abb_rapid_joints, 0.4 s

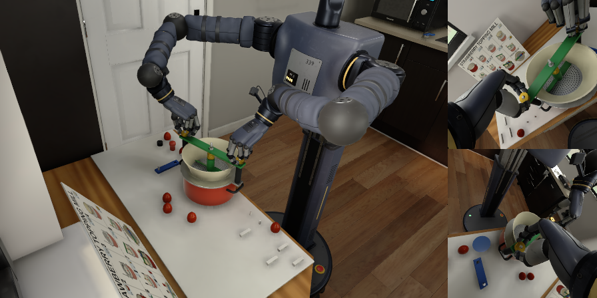R joints 89 48 -100 97 126 -80 -94, 435 -179 200, 0 0 -100, -72 69 0, 18, tips 15 29 124, 24 61 125, 5 63 125, -10 40 60, -21 40 55. L joints 97 22 -112 139 45 -88 117, 370 35 200, 0 0 -100, -99 11 0, 18, tips 16 -30 124, 23 -63 125, 5 -64 125, -10 -40 61, -21 -40 56. Torso joints 781. Camera 925 634 827, -51 -63 -59, -80 59 6
T_ROB_R: MoveAbsJ [88.7,47.9,-99.7,96.6,125.5,-80.1,-94.1], vmax, fine, tool0;
T_ROB_R: g_MoveTo 18.2;
T_ROB_R: Set_thumb [14.9,29.1,124.1];
T_ROB_R: Set_index [23.8,61.2,125.2];
T_ROB_R: Set_middle [5.3,63.4,125.4];
T_ROB_R: Set_ring [-9.6,40.0,60.5];
T_ROB_R: Set_little [-20.9,39.6,54.8];
T_ROB_L: MoveAbsJ [97.3,22.1,-112.1,138.5,45.3,-87.7,116.7], vmax, fine, tool0;
T_ROB_L: g_MoveTo 18.4;
T_ROB_L: Set_thumb [15.7,-30.2,123.7];
T_ROB_L: Set_index [23.0,-63.2,124.9];
T_ROB_L: Set_middle [5.5,-64.0,124.6];
T_ROB_L: Set_ring [-9.6,-40.1,60.9];
T_ROB_L: Set_little [-20.8,-39.5,55.6];
Set_torso [780.7];

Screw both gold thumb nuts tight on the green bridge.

T_ROB_R: MoveAbsJ [90.1,58.4,-101.7,107.6,120.4,-59.4,-65.9], vmax, fine, tool0;
T_ROB_R: g_MoveTo 3.6;
T_ROB_R: Set_thumb [18.0,53.6,115.5];
T_ROB_R: Set_index [21.8,50.0,121.5];
T_ROB_R: Set_middle [5.2,52.0,121.2];
T_ROB_R: Set_ring [-9.6,40.6,57.8];
T_ROB_R: Set_little [-21.2,40.7,51.6];
T_ROB_L: MoveAbsJ [102.1,34.5,-117.8,138.9,41.0,-57.8,82.7], vmax, fine, tool0;
T_ROB_L: g_MoveTo 3.9;
T_ROB_L: Set_thumb [17.5,-53.2,115.1];
T_ROB_L: Set_index [21.7,-50.7,121.0];
T_ROB_L: Set_middle [5.3,-52.2,119.9];
T_ROB_L: Set_ring [-9.6,-40.7,57.5];
T_ROB_L: Set_little [-20.6,-40.2,52.5];
Set_torso [779.6];
